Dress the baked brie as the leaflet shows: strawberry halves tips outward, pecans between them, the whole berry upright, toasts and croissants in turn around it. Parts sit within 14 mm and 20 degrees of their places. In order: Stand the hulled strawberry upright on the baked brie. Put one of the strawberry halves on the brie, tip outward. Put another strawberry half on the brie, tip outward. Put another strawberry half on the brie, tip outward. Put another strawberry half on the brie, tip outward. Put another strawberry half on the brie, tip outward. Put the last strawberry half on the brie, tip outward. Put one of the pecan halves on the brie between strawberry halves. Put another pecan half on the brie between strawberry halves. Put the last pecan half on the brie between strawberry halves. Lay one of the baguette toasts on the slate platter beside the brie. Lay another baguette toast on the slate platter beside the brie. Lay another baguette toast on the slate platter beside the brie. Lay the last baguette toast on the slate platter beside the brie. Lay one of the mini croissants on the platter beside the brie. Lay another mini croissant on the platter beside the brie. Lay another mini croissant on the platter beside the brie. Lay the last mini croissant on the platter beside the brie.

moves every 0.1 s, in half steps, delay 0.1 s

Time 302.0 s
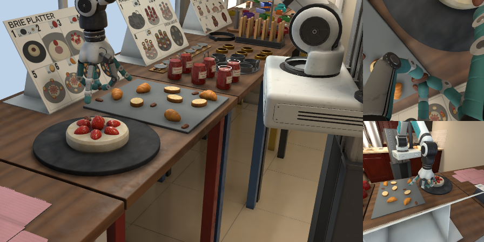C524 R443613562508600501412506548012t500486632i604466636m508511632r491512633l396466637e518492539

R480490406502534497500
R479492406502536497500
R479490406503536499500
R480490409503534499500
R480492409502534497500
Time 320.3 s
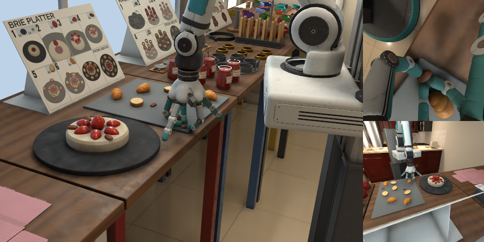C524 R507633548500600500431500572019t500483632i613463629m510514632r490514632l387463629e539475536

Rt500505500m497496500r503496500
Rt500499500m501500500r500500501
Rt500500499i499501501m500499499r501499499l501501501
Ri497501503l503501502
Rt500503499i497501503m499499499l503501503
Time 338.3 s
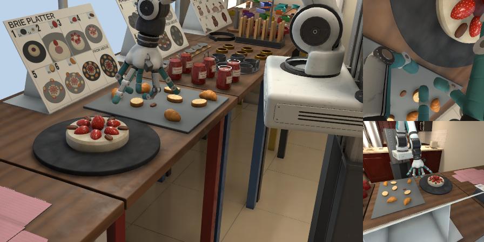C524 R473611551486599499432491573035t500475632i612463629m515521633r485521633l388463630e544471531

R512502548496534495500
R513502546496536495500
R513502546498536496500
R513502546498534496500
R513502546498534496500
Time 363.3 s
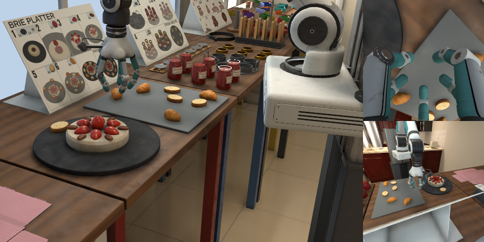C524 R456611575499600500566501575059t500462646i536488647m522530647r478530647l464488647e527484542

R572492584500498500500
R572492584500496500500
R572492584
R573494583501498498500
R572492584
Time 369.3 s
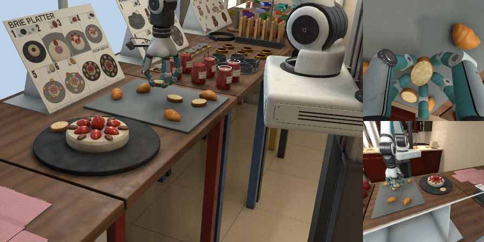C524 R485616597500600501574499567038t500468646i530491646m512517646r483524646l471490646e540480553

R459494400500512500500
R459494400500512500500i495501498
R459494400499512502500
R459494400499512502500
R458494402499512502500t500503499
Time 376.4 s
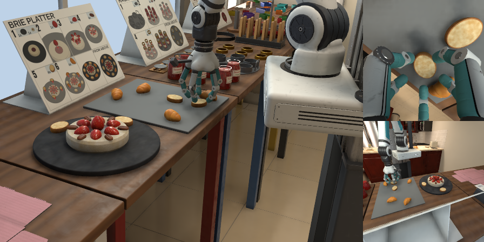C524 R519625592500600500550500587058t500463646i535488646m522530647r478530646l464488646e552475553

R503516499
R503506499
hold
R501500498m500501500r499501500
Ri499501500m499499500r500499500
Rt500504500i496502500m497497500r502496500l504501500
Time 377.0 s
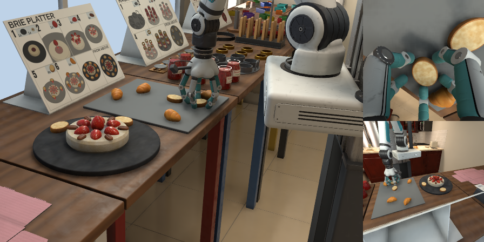C524 R519630592500600500550500587058t500463646i535488646m522530646r478530646l464488646e550477556

hold
Ri496501500m497497500r503497500l504502500
Rt500504500i496501500m497497500r503497500l504502500
Ri496501500m498496500r503497500
Rt500499500i496501500m499499500r500501500l504501500
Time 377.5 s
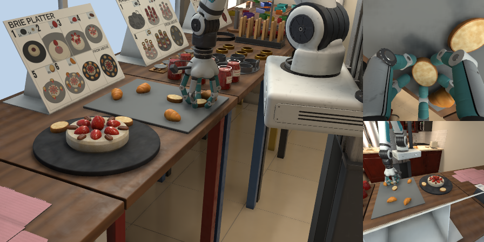C524 R519630592500600500550500587049t500468646i531490646m519526646r481526646l469490646e550477556

Ri501500500m501500500l504501500
hold
Rl504501500
Rl504501500
Rt500499500
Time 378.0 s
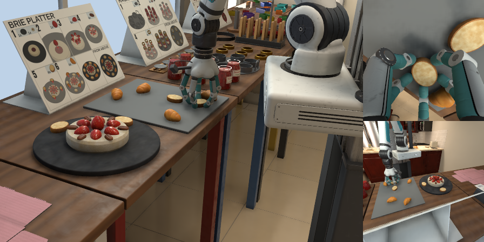C524 R519630592500600500550500587050t500466646i531490646m519526646r481527646l474491646e550477556

Rl504501500
Rl501501500
Rt500503500i496501499m497496499r502496499l504501499
Rt500505499i494502498m496495498r503495498l505502497
Ri494502498m496495498r503495498
hold
Rl504502498
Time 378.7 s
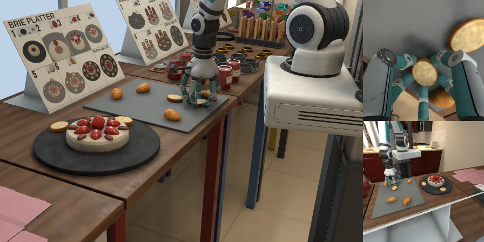C524 R519630592500600500550500587047t500468646i530491646m518525646r481525646l477492646e550477556

Rr503497499
hold
Rl503501499
hold
hold
hold
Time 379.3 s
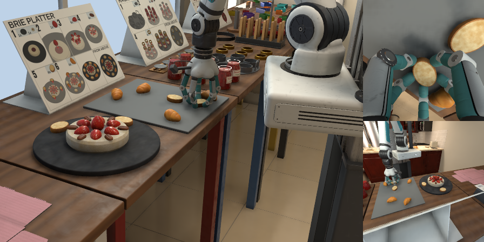C524 R519630592500600500550500587046t500468646i529491646m518524646r482525646l479493645e550477556

hold
R501500498
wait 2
R501478498
R498456492500498500500
R485444464500494500500
R471446434500490500500
R462460411500488500500
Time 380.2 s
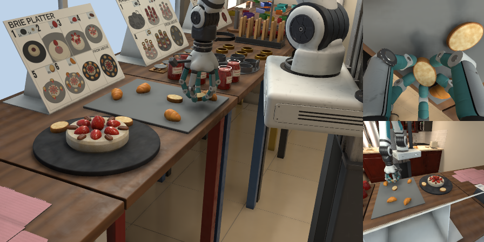C524 R518622589500600500548500588046t500468646i528491646m518524646r482525646l479493645e553473550

R457478401500488500500
R456490398500488500500m498496499l501501500
R456494398497490501500r503497499
R453496399497490501500
R454496397497488501500
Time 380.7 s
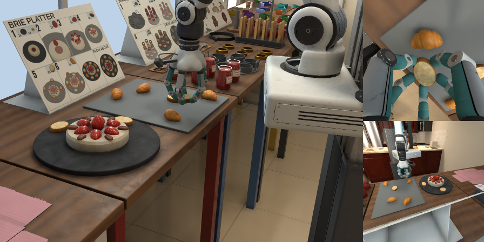C524 R506616563500600501539499592045t500468646i528491646m518524646r482525646l479493646e554468535

R454496397499488502500
R453496399499490502500l502500499
R453496399497490501500
R454496397497488501500
R453496399497488501500
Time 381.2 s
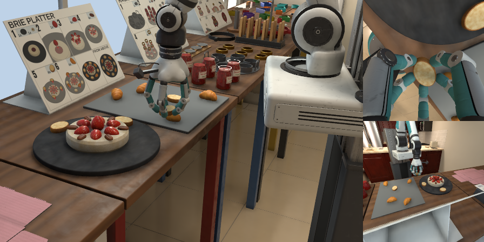C524 R494615536500600501529499596045t500468646i528491646m518524646r482524646l479493646e549468525

R455496400497488501500
R456498403497490501500
R458502409497490501500
R467508429499488502500
R478512453499490502500
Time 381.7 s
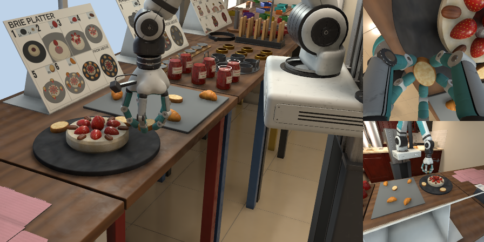C524 R482615509500600501519499598045t500468646i528491646m518524646r482524646l479493645e542471515

R491510477497494501500
hold
hold
hold
hold
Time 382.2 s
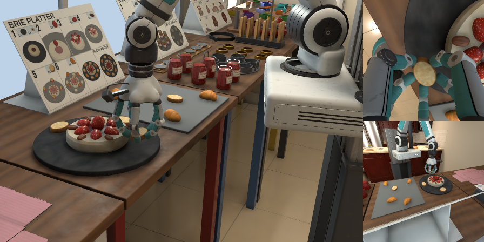C524 R478617502500600500514500599045t500468646i528491646m518523646r482524646l479493645e539473512

hold
R501498503
hold
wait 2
R503520502
R505540503
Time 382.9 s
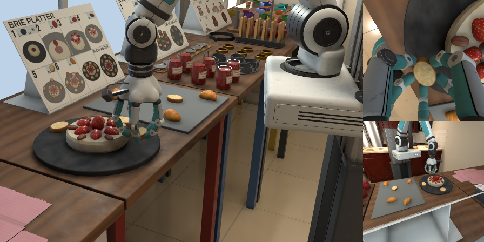C524 R478617502500600500514500599045t500468646i528491646m518523646r482524646l479493645e539473512

R503544502
R501534503
R503522502
R503512502i498500499m498498499r503498499l500501500
Rt500501500i499500500m499499500r501499500l500501500
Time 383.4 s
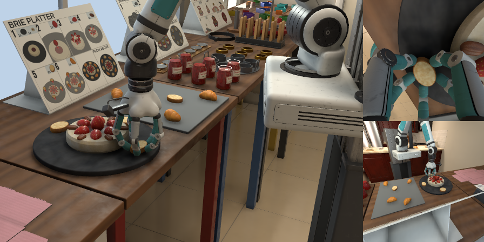C524 R478627503500600500514500599045t500468646i528491646m518523646r482524646l479493645e532477511

R502500501t500499500i501500500m500501500r499500500l499500500
Rm501501500r499501500
Rt500499500i501500500l499499500
Rt500499500i501500500m501501500r500501500l499499500
Rt500497500i503499500m502502500r499503500l497499500
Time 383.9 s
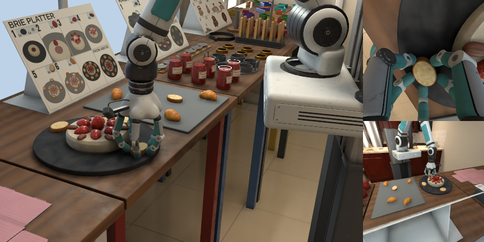C524 R479628503500600500514500599048t500466646i530491646m519525646r481525646l477492646e531478511

Rt500497500i503499500m502502500r498503500l497499500
Rm502502500l497499500
Ri502499500m501503500l494498500
Rr499501500l491497500
Ri502499500m501502500
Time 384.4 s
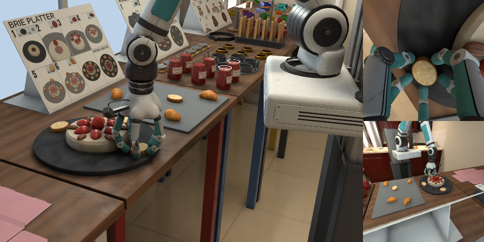C524 R479628503500600500514500599055t500463646i533489646m521528646r479528646l472491646e531478511

Rl494499500
Ri501500501l497500501
hold
R502496501r500501500
R502480501
R503460507500502500500
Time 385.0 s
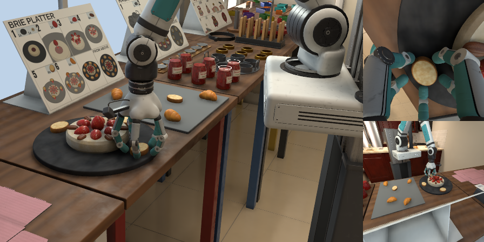C524 R479627503500600500514500599057t500463646i535489647m522529646r479529646l465489647e531478511

R509446530500506500500
R514442556500510500500t500499500i501499500m500501500r499501500l499499500
R519454581500514500500
R521470594500514500500
R522484599501514498500
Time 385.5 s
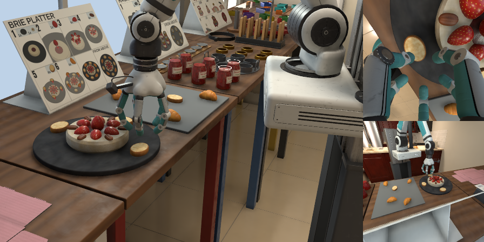C524 R481615513500600500521501598058t500463646i535488647m522530646r478530646l464488647e542471517

R522488602501514498500
R524492603502512501500
R524492603502512501500
R522492602501514498500
R522492602501514498500
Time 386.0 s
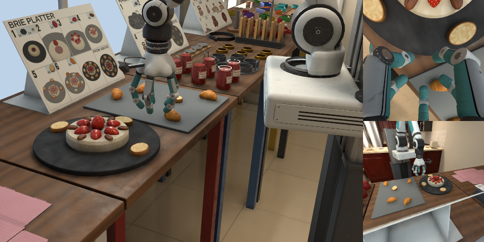C524 R486612540499600499533501595059t500462646i536488647m522530646r478531646l464488647e548469526

R522492602503512499500
R522492602503512499500
R522492602502514501500
R522492602502514501500
R522492602503512499500
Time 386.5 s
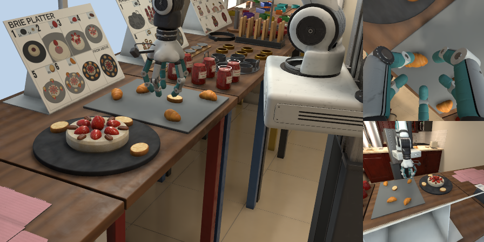C524 R492610567500600499544501590059t500462646i536488647m522530646r478531646l464488647e550470536

R522494599501512498500
R520496594501514498500
R519500588502514501500
R516508567502514501500
R511512545501512498500
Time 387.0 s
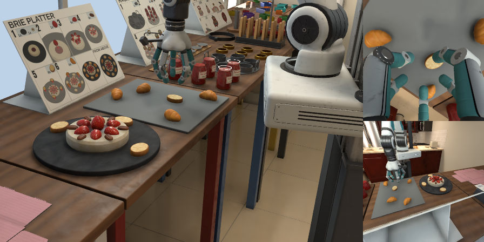C524 R497609594500600499555501583059t500462646i536488647m522530646r478531646l464488647e550473547

R505506522
R504502505502502501500
hold
hold
hold
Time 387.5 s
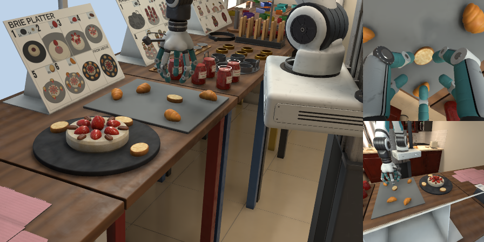C524 R498611600500600500560500580059t500462646i536488647m522530646r478531646l464488647e549475551

R500498500
R501510498
R501530498
R499550497500498500500
R499562497
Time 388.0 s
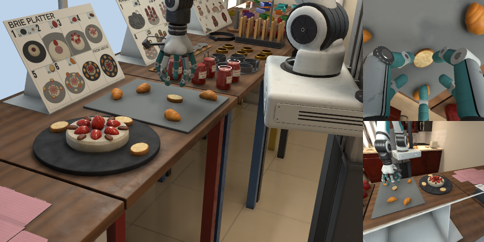C524 R498616600500600500560500580059t500462646i536488647m522530646r478531646l464488647e547476552

R502558497
R501548498
R501534498
R503520499
R503510499
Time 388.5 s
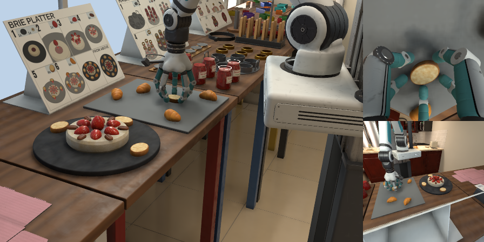C524 R498629599500600500559500581059t500462646i536488647m522530646r478531646l464488647e541483558

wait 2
Rt500501500i498501500m500499500r501499500l502501500
Rt500504500i495502500m498496500r502496500l505502500
hold
Rt500504500i495502500m497496500r502497500l505501500
Rt500504500i495502500m497496500r503497500l505501500
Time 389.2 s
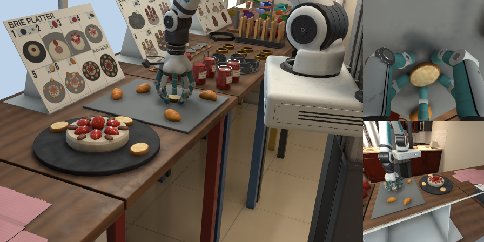C524 R498629599500600500559500581053t500466646i532489647m520528646r479528646l467489647e540483559

Rt500504500i495502500r503497500l505501500
Rt500504500i499500500m500501500r503497500l499500500
Rt500504501m500501500r500501500l499500500
Rt500504501
Rt500505500
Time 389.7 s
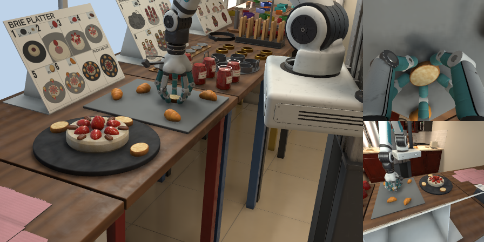C524 R498629599499600500559500581046t500471646i530490647m519526647r481526647l469490647e540483559

Rt500506500
Rt500506500
Rt500501499i498501499m499498499r501498499l502501499
Rt500503497i493503497m496493497r504493497l507502497
Rm495493497
